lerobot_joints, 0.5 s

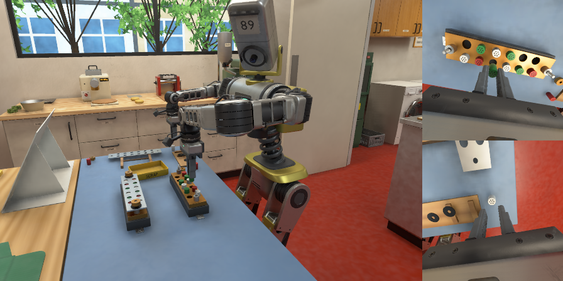R joints 114 111 -119 122 -101 88 14, 257 -458 74, 0 0 -100, 0 -100 0, 24. L joints 95 26 -102 117 -90 80 -91, 340 53 97, 0 1 -100, -4 -100 -1, 17. Torso joints 435. Base. Camera 629 908 513, -37 -87 -31, -92 40 -1
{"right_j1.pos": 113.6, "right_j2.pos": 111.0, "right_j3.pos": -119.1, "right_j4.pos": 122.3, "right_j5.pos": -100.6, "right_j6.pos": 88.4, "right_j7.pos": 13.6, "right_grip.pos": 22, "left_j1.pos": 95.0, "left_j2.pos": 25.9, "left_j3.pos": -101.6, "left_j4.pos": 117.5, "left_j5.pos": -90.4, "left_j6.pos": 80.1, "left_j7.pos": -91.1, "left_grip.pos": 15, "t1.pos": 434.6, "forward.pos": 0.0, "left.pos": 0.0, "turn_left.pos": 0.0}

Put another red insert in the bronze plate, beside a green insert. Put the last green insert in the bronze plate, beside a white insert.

{"right_j1.pos": 111.0, "right_j2.pos": 106.1, "right_j3.pos": -125.7, "right_j4.pos": 118.0, "right_j5.pos": -102.3, "right_j6.pos": 79.2, "right_j7.pos": 21.6, "right_grip.pos": 27, "left_j1.pos": 91.3, "left_j2.pos": 25.5, "left_j3.pos": -104.3, "left_j4.pos": 116.6, "left_j5.pos": -95.1, "left_j6.pos": 77.2, "left_j7.pos": -90.7, "left_grip.pos": 9, "t1.pos": 434.6, "forward.pos": 0.0, "left.pos": 0.0, "turn_left.pos": 0.0}
